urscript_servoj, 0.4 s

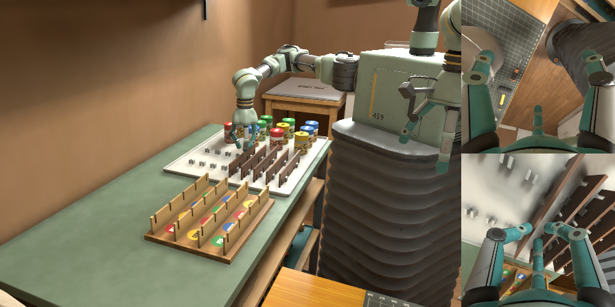R joints 88 104 -100 127 -126 96 52, 244 -497 83, 0 0 -100, -54 84 0, 24, tips 0 -20 146, 17 10 146, -17 10 146. L joints 109 57 -69 132 -109 140 -61, 303 255 328, 0 0 -100, 0 -100 0, 142, tips 0 82 147, 71 -41 147, -71 -41 147. Torso joints 350. Base. Camera 1000 618 594, -49 -79 -37, -85 53 0
servoj([1.5369, 1.8195, -1.7465, 2.2214, -2.2020, 1.6763, 0.8997]) # right
rq_move(212) # right
set_thumb([0.000, -0.020, 0.146]) # right
set_index([0.017, 0.010, 0.146]) # right
set_middle([-0.017, 0.010, 0.146]) # right
servoj([1.9107, 0.9984, -1.1993, 2.3098, -1.9036, 2.4403, -1.0592]) # left
rq_move(0) # left
set_thumb([0.000, 0.082, 0.147]) # left
set_index([0.071, -0.041, 0.147]) # left
set_middle([-0.071, -0.041, 0.147]) # left
set_torso([0.350])
set_base([0.000, 0.000, 0.0000])

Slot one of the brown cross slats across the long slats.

servoj([1.5297, 1.8095, -1.7774, 2.2122, -2.2048, 1.6342, 0.9221]) # right
rq_move(213) # right
set_middle([-0.017, 0.010, 0.147]) # right
set_base([0.000, 0.000, 0.0002])
